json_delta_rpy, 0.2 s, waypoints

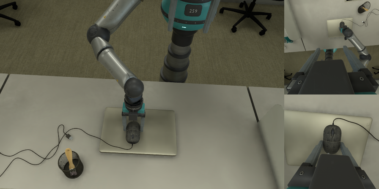R 441 -212 38, 17 1 -99, -1 -100 -1, 59. L 393 -79 520, 0 0 -100, 0 -100 0, 80. Camera 880 -196 880, -59 1 -81, -3 100 4

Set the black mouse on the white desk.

{"right": {"position": {"x": -9.8, "y": -18.5, "z": 30.0}, "rotation": {"roll": 0.0, "pitch": -0.1, "yaw": -0.1}, "grip": 0.69}, "left": {"position": {"x": -0.1, "y": 0.1, "z": 0.0}}}
